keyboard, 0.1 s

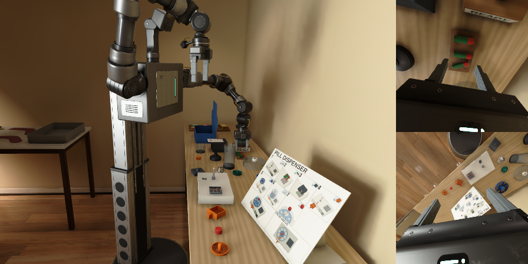R 10 59 1046, 0 100 0, 39 0 92, 110. L 316 560 1661, 0 100 0, 100 0 3, 62. Base. Camera 630, 1 26 96, 100 -2 0

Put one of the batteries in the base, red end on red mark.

L> f4 w2 q1
